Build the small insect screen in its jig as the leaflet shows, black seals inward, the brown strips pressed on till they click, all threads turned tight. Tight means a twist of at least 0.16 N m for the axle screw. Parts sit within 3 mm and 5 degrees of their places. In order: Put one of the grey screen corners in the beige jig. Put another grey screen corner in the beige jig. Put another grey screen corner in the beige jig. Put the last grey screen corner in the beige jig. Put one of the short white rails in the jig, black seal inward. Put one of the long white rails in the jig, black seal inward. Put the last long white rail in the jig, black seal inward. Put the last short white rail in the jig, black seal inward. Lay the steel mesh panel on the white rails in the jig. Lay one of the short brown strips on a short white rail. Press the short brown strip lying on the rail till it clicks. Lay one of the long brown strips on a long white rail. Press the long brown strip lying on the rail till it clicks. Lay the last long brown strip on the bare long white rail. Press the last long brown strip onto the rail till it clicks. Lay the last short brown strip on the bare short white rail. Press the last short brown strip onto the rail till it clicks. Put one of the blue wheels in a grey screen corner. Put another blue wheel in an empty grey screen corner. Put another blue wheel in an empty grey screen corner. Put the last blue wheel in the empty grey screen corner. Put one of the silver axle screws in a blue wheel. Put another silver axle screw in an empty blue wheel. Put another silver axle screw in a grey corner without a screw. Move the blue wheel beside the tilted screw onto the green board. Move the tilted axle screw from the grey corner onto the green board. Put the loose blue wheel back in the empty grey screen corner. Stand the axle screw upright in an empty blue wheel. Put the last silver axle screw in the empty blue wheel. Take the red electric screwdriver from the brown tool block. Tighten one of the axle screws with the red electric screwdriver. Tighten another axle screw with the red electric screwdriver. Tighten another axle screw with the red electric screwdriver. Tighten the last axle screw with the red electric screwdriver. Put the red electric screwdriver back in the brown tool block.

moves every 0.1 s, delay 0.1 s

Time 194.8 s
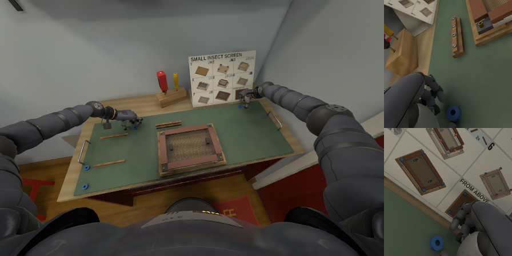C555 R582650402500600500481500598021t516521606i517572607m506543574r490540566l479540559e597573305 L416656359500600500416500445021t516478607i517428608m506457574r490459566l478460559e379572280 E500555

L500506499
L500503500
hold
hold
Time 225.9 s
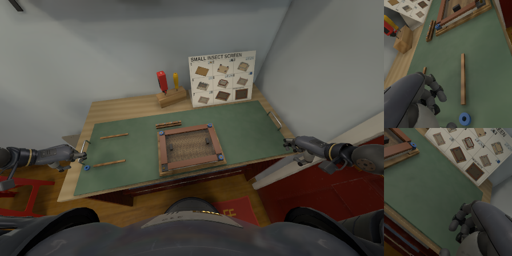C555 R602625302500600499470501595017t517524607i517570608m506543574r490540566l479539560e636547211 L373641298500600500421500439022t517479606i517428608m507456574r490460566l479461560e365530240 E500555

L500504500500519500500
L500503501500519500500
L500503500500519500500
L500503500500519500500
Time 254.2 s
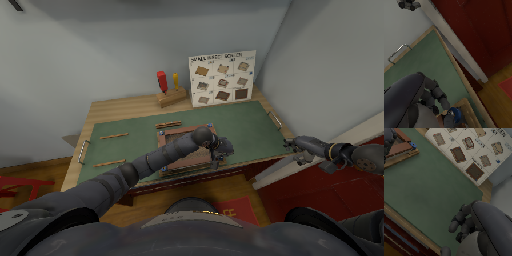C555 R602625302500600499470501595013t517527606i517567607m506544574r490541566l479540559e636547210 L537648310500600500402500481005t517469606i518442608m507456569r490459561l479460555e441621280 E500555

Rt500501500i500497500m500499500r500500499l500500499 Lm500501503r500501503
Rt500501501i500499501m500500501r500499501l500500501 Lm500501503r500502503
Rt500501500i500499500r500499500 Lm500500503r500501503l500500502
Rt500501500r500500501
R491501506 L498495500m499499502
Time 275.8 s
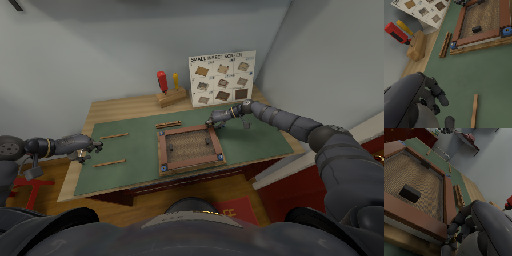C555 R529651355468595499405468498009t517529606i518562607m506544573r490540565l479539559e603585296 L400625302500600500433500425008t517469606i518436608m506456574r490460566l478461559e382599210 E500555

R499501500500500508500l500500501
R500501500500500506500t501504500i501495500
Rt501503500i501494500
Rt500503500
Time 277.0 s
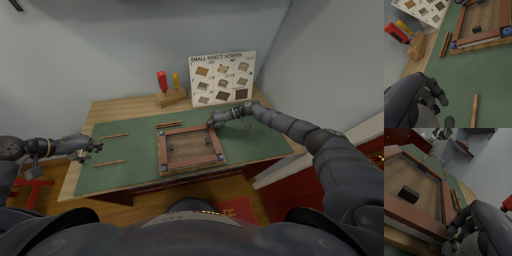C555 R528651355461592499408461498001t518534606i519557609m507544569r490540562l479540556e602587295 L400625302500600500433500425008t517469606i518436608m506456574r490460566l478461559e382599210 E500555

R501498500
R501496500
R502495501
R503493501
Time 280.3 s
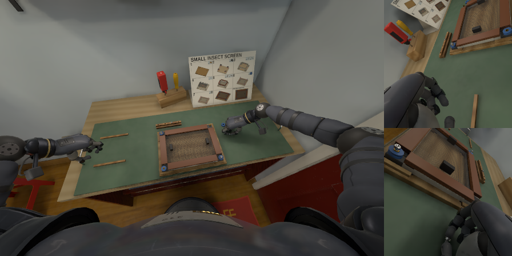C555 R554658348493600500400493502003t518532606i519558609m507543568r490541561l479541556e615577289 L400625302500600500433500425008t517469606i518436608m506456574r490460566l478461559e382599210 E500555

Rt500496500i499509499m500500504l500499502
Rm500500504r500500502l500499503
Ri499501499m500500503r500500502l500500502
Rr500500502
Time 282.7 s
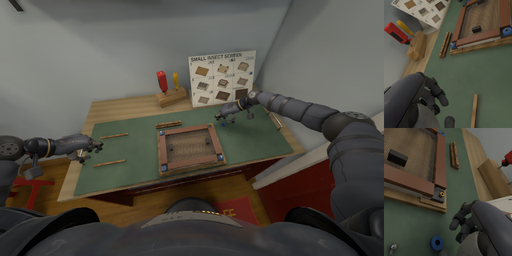C555 R548651365500600500402500520020t517522606i517572608m507543574r490540566l479539559e606573299 L400625302500600500433500425008t517469606i518436608m506456574r490460566l478461559e382599210 E500555

R500516498
R500512499
R500509500
R500506500
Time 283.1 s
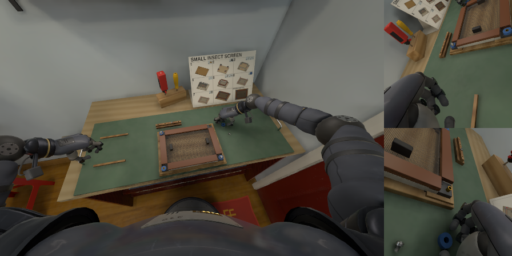C555 R548657365500600500402500520020t517522606i517572608m507543574r490540566l479539559e604577299 L400625302500600500433500425008t517469606i518436608m506456574r490460566l478461559e382599210 E500555

R500503500
hold
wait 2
Rt500502500i500499500
Rt500505500i500495500
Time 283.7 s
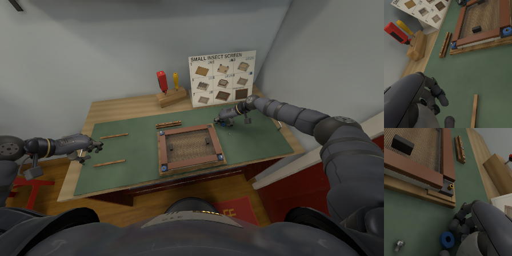C555 R548658365500600500402500520020t517522606i517572607m507543574r490540566l479539559e604578299 L400625302500600500433500425008t517469606i518436608m506456574r490460566l478461559e382599210 E500555

hold
Ri500495500
Rt500502500i500495500
hold
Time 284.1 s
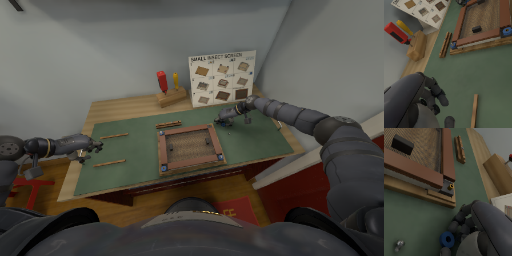C555 R548658365500600500402500520013t517527607i517566607m507543574r490540566l479539559e604578299 L400625302500600500433500425008t517469606i518436608m506456574r490460566l478461559e382599210 E500555

Rt501502500i501495500
Rt500499500i500499500
Rt500501499i500498499m500500499r500500499l500500499
Rt500504498i500496498m500500497r500500497l500500497
Rt500506498i501495498
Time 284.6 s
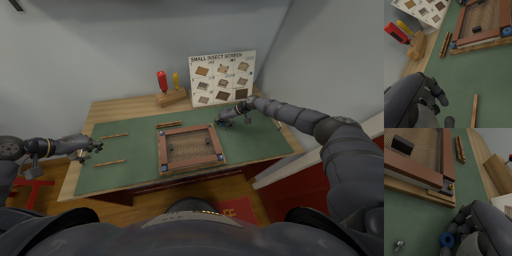C555 R548658365500600500402500520011t517527606i518563607m507543574r490540566l479539559e604578299 L400625302500600500433500425008t517469606i518436608m506456574r490460566l478461559e382599210 E500555

Rm500500497r500500497l501500497
Rt500506498i501493497m500500497r500500497
R500495500t501506498m500500497r500500497l501500498
R500488500m500500497r500500497l500500498
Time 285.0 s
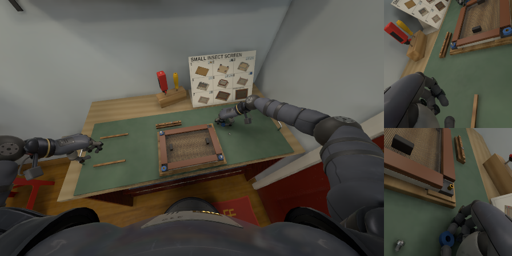C555 R548658365500600500402500520008t517529606i518563607m507543570r491540562l479539556e604577299 L400625302500600500433500425008t517469606i518436608m506456574r490460566l478461559e382599210 E500555

R499480500500503499500e508485500
R496475499500508500500t500505498i501493498m500500497r500500497l500500498e511479499
R488475497500512500500t500502498i501495498m500500497r499501498l500501498e511479498
R478479495500514500500t500501499i501496499m500501498l500501499e506480501
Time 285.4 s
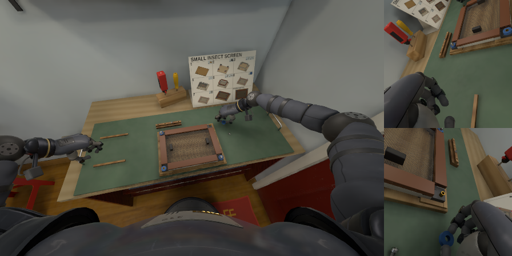C555 R547651365500600500403500526008t518529607i518563608m507543567r491540559l479540553e607572298 L400625302500600500433500425008t517469606i518436608m506456574r490460566l478461559e382599210 E500555

R469486493500516500500r499502500l500501500
R466494493500516500500i501495498
R470501493499513501500m500500501l500500501
R477504495499510501500t499501499i500496498r500501501
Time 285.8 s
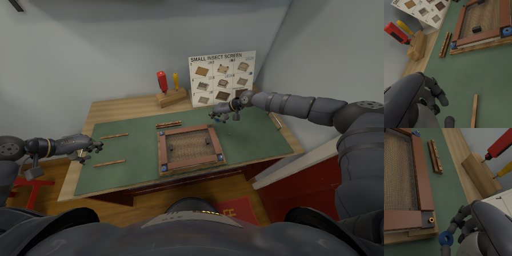C555 R533645362500600500413500549009t518529607i518563608m507544565r490541558l478541553e606563302 L400625302500600500433500425008t517469606i518436608m506456574r490460566l478461559e382599210 E500555

R487503497500506500500m500500501e492492507
Re496494504
R500500500500501500500m500500501
hold
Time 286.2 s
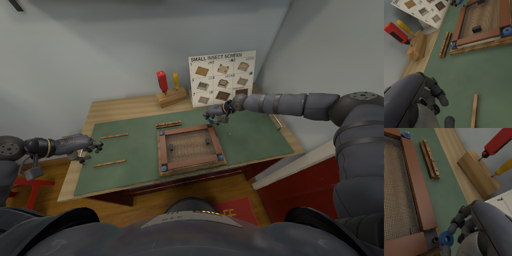C555 R528645361500600500417500555009t517529607i518563608m507544566r490542559l478541553e604560304 L400625302500600500433500425008t517469606i518436608m506456574r490460566l478461559e382599210 E500555

R500500500
hold
R498504498
R497510495
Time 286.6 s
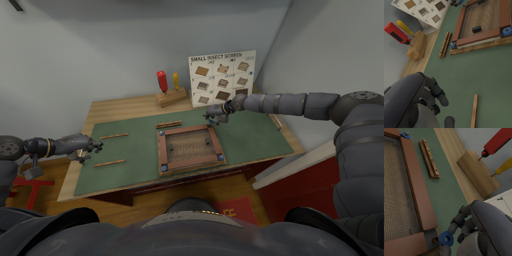C555 R528646361500600500417500556009t517529607i518563608m507544567r490542559l478541553e604560304 L400625302500600500433500425008t517469606i518436608m506456574r490460566l478461559e382599210 E500555

R497510495
R499507498
R500503499
R500502499
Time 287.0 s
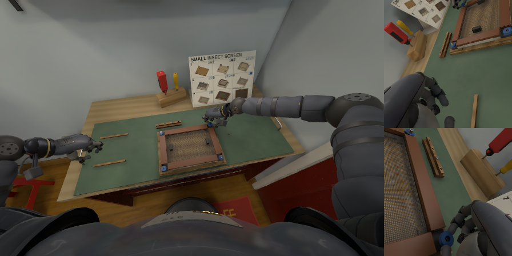C555 R527649359500600500417500555009t517529607i518563608m507544567r490542559l478541553e603562304 L400625302500600500433500425008t517469606i518436608m506456574r490460566l478461559e382599210 E500555

R500501500
R499500501
R500500501
R501500501
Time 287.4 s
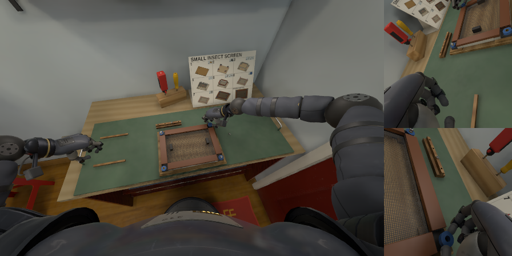C555 R527650359500600500417500556009t517529607i518563608m507544567r490542559l478541553e602562304 L400625302500600500433500425008t517469606i518436608m506456574r490460566l478461559e382599210 E500555

R501500500
R501500499
hold
R500501500
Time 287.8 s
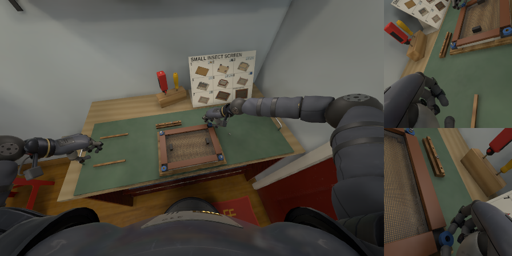C555 R527650359500600500417500556009t517529607i518563608m507544567r490542559l478541553e603563304 L400625302500600500433500425008t517469606i518436608m506456574r490460566l478461559e382599210 E500555

hold
R500501500
hold
hold
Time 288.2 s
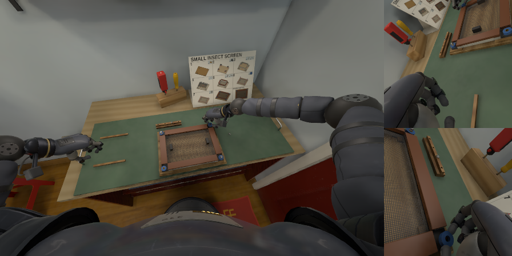C555 R527650359500600500417500556009t517529607i518563608m507544567r490542559l478541553e603563304 L400625302500600500433500425008t517469606i518436608m506456574r490460566l478461559e382599210 E500555

R500502500
R500504500
hold
hold
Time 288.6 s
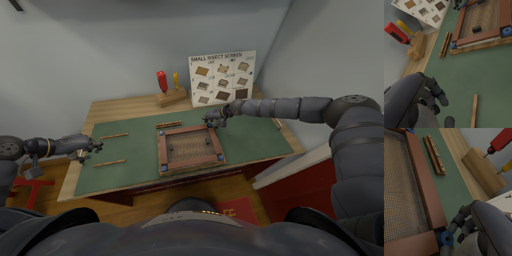C555 R527651359500600500417500556009t517529607i518563608m507544567r490542559l478541553e602563304 L400625302500600500433500425008t517469606i518436608m506456574r490460566l478461559e382599210 E500555

hold
Rt500501500i501498499
Rt501500500i500499500
Rt500498500i500501500
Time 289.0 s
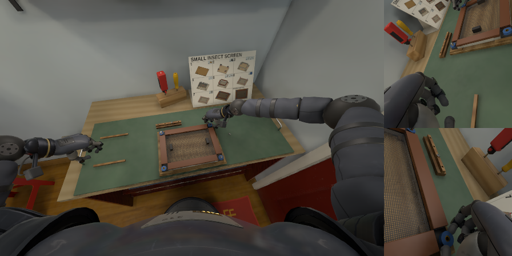C555 R527651359500600500417500556010t518529607i518563608m507544567r490542559l478541553e602563304 L400625302500600500433500425008t517469606i518436608m506456574r490460566l478461559e382599210 E500555

Rt499497500i499503500
Rt499495501i500504500
Rt499496500i499505500m500500502r500500502l500500501
Rt500499499i500504499m500499504l500500502
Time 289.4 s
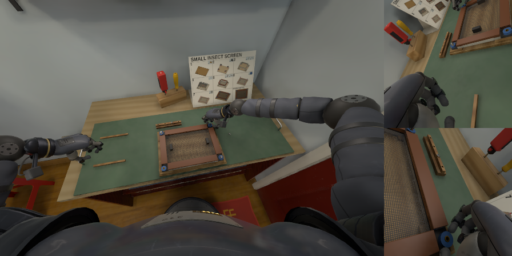C555 R527651359500600500417500556016t517525607i517567608m507544567r490542559l478541553e602563304 L400625302500600500433500425008t517469606i518436608m506456574r490460566l478461559e382599210 E500555

Ri500502499m500499505
R500495500501502500500m500500505r500500502l500500502
R500487499502504499500
R504483497503507496500r500500502l500500502
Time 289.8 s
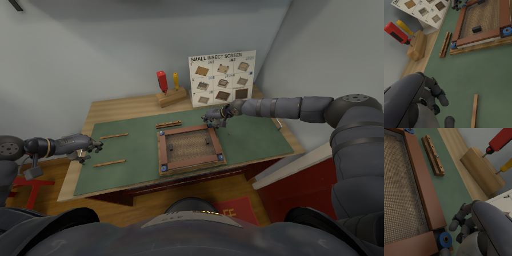C555 R527649359501600502418500558017t517524606i517570608m507544573r490542562l478541556e603561304 L400625302500600500433500425008t517469606i518436608m506456574r490460566l478461559e382599210 E500555

R508484494505511494500r500500502
R512488493507514494500r500500502
R516492493508515493500l501500501e513506489
R518495492508515492500r500499501
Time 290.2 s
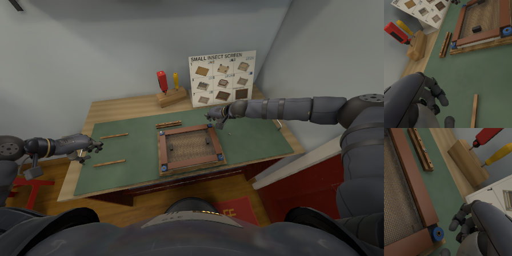C555 R533643357511599510431501573017t517525606i517570608m507544574r490542564l478541558e609561300 L400625302500600500433500425008t517469606i518436608m506456574r490460566l478461559e382599211 E500555

R517498492507515492500r500499501
R517500492506515492500l500499501
R517501492506514491500r500499501
R517501493505514491500
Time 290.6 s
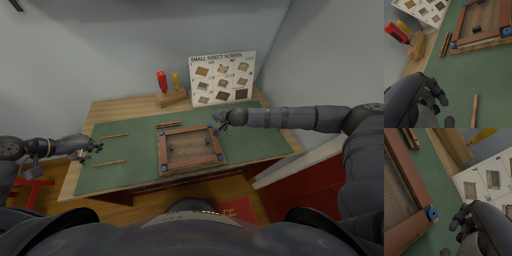C555 R541643353526595515449500586017t517525606i517570608m507544574r490541565l478540559e611565297 L400625302500600500433500425008t517469606i518436608m506456574r490460566l478461559e382599210 E500555

R517502493504515490500
R517504492504515490500l501500501
R516506492504515490500
R516509493503515490500e486507509
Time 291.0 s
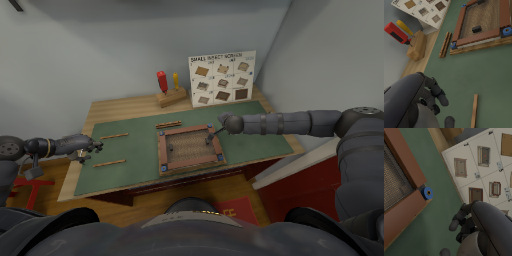C555 R549644350543589514470500596017t517525606i517570608m507544574r490540566l479539560e608569299 L400625302500600500433500425008t517469606i518436608m506456574r490460566l478461559e382599210 E500555

R514512495502515489500e483508511
R511514497502514489500
R506518498501514489500
R503516499500511492500
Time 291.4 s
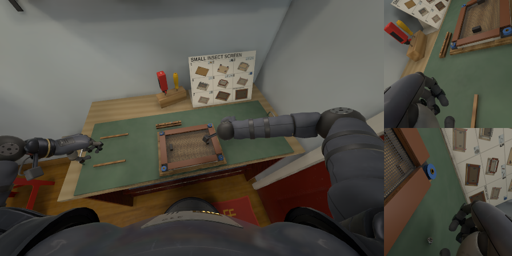C555 R555650348559581505492500600017t517525606i517570608m507544574r490540566l479539560e599575303 L400625302500600500433500425008t517469606i518436608m506456574r490460566l478461559e382599210 E500555

R501507499500506496500
R500501500
hold
hold
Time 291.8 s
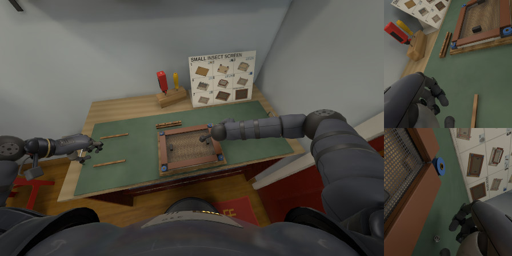C555 R555652348562579501498500600017t517525606i517570608m507544574r490540566l479539560e596577304 L400625302500600500433500425008t517469606i518436608m506456574r490460566l478461559e382599210 E500555

R500505500500504500500t500501500
R500510500500507500500t500503499i500497499m500500499r500500499l500500499
R499511500500505500500t500503500i500497500m500500501r500500501l500499500
R499508500t500501500i500499500r500501500
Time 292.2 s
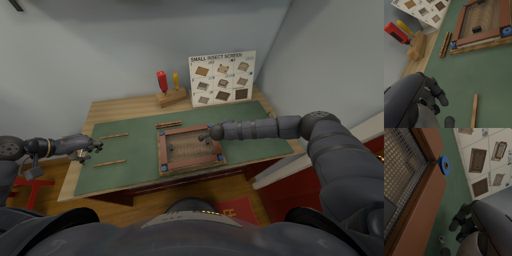C555 R555655347562579497504500600014t517527606i517567607m507544573r490540566l479539559e594579304 L400625302500600500433500425008t517469606i518436608m506456574r490460566l478461559e382599210 E500555

R500504500t500503499i500498499m500500499r500500499l500500499
R501501500t500498500i500499500m499500500r500500499l500501500
Rt500501500i500497500m500500499l500500499
Rt500501501i500499501m500500501r500500501l500500501
Rt500501500i500499500m500499500r500500501l501500500
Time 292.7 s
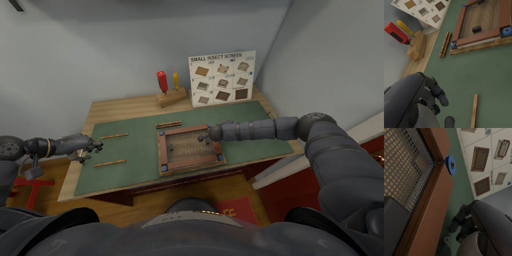C555 R555657347562579497504500600011t517528606i517565607m506544574r490540566l478539559e593580304 L400625302500600500433500425008t517469606i518436608m506456574r490460566l478461559e382599210 E500555

Rt500504500i500496500m500500501
hold
Rt501504500i501496500
Ri500495500
Rt500502500
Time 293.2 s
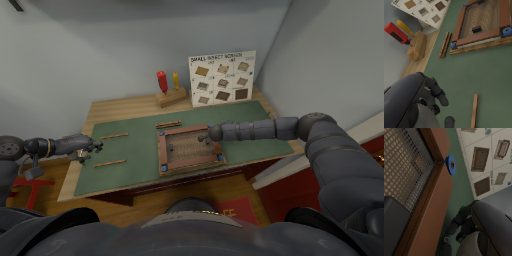C555 R555656347562579497504500600005t517532606i518561607m506544574r490540566l479539559e593580304 L400625302500600500433500425008t517469606i518436608m506456574r490460566l478461559e382599210 E500555

Rt500502500i501495500
Rt500503500i501495500
Rt500503500i501495500
Rt500503500i500495500
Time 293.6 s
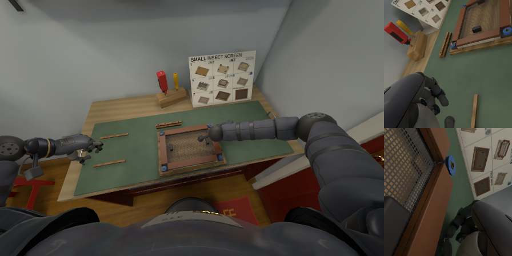C555 R555656347562579497504500600000t518535606i519556608m506544574r490540566l479539559e593580304 L400625302500600500433500425008t517469606i518436608m506456574r490460566l478461559e382599210 E500555

Rt500500499i500498499m500500499r500500499
Rt500501498i500498498m500500497r500500497l500500498
hold
Rt501504499i501497499m500500497r500500497l500500497
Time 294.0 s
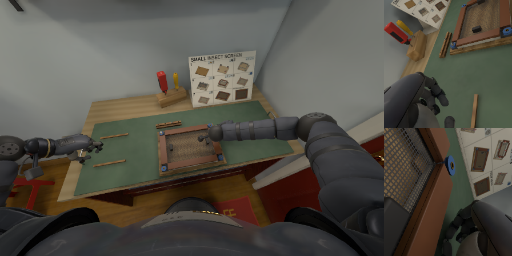C555 R555656347562579497504500600000t517534606i519555608m507544573r490540565l479539559e594580304 L400625302500600500433500425008t517469606i518436608m506456574r490460566l478461559e382599210 E500555

Rm500500497
R500496500
R500492500500500501500t500503499m500500498r500501498l500501499
R500486500500499506500
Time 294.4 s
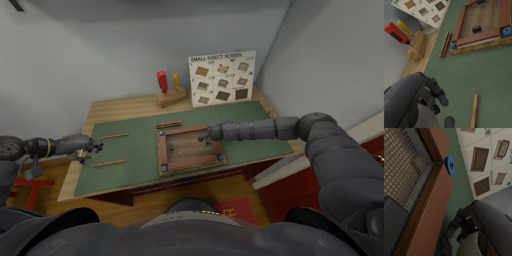C555 R555655347561579497504500600000t518535607i519555609m507544569r490540562l479539556e594579304 L400625302500600500433500425008t517469606i518436608m506456574r490460566l478461559e382599210 E500555

R500482500500498512500e522485493
R498481501501497516500e526483490
R495482503501496518500
R491484505500496518500
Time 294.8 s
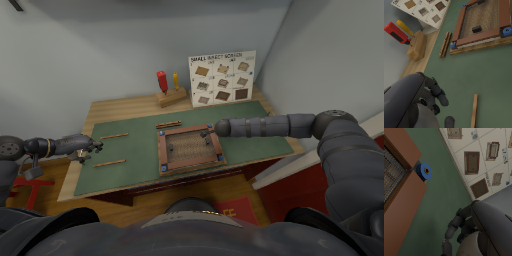C555 R554649348549587499502500600000t517535607i519555609m507544568r490541561l479540555e602574302 L400625302500600500433500425008t517469606i518436608m506456574r490460566l478461559e382599210 E500555

R489487506499496518500
R487491506499497519500
R486494506499497519500
R485496507499496518500
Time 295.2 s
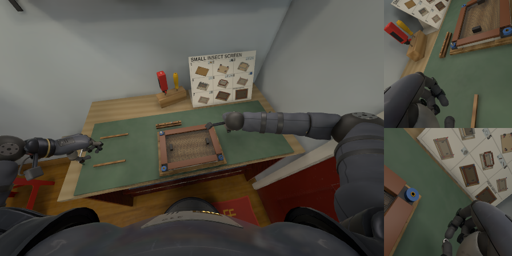C555 R547643351519598501495500600000t517535607i519555609m507544568r490541561l479540555e612571295 L400625302500600500433500425008t517469606i518436608m506456574r490460566l478461559e382599210 E500555

R485498508499496518500e509499492
R485499507499496519500e507499493
R486500508499497519500
R485500508498497518500
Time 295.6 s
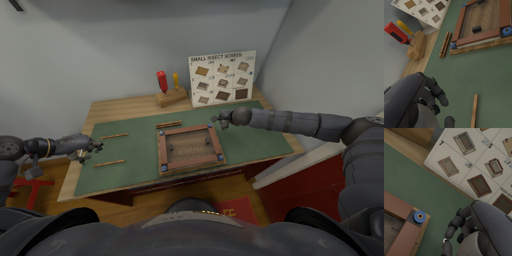C555 R540643353495600499490500599000t517535607i519555609m507544568r490541561l479540555e614571292 L400625302500600500433500425008t517469606i518436608m506456574r490460566l478461559e382599210 E500555

R485501507498496518500
R485501507498496518500
R485502507497496518500
R487505507497497516500
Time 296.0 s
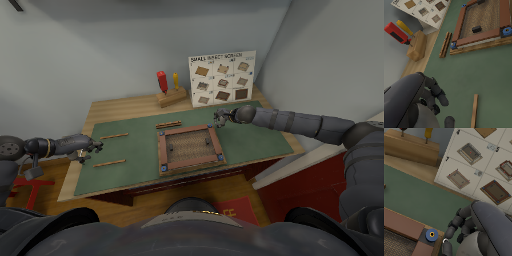C555 R532643357465593494484500599000t517535607i519555609m507544568r490541561l479540555e615573291 L400625302500600500433500425008t517469606i518436608m506456574r490460566l478461559e382599210 E500555

R490509505498498513500
R495507503499498508500
hold
hold
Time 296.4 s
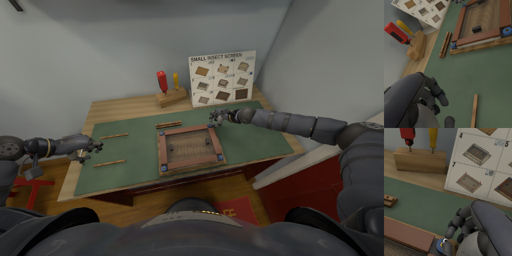C555 R528645359450586490480500598000t517535607i519555609m507544568r490541561l479540555e614574292 L400625302500600500433500425008t517469606i518436608m506456574r490460566l478461559e382599210 E500555

R500500499
hold
R498502499500501500500
R497504499
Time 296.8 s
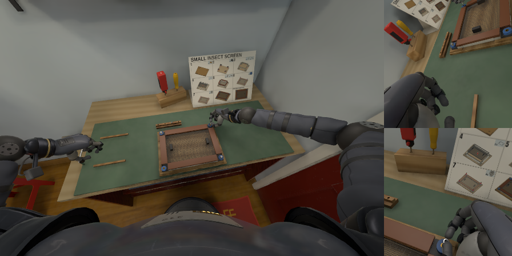C555 R528645359450586490480500598000t517535607i519555609m507544568r490541561l479540555e614574292 L400625302500600500433500425008t517469606i518436608m506456574r490460566l478461559e382599210 E500555

R498504499
R499503500
R500502501
R501502502
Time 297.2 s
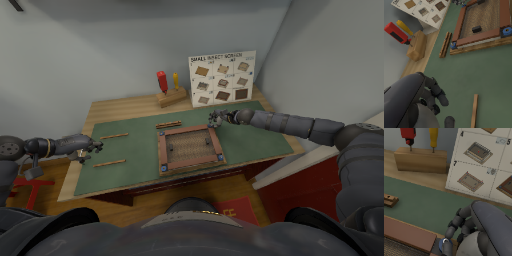C555 R527647358450586490481500598000t517535607i519555609m507544568r490541561l479540555e613576291 L400625302500600500433500425008t517469606i518436608m506456574r490460566l478461559e382599210 E500555

hold
R500501500
hold
R500500499
